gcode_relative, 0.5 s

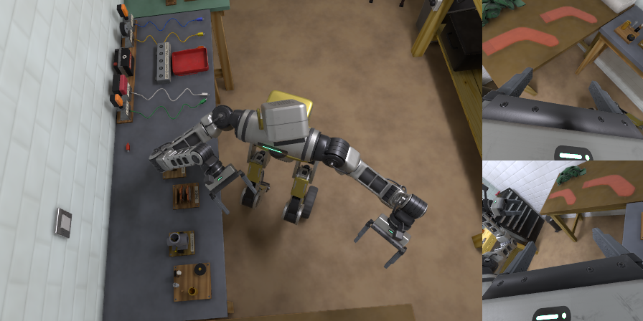R 350 -33 292, 40 79 -47, 77 -56 -29, 110. L 346 436 236, 69 -27 -67, -39 -92 -3, 110. Base. Camera 648 202 1505, -33 -22 -92, -37 93 -9

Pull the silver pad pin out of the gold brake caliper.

M100 (base) 0.0 0.0 -0.9
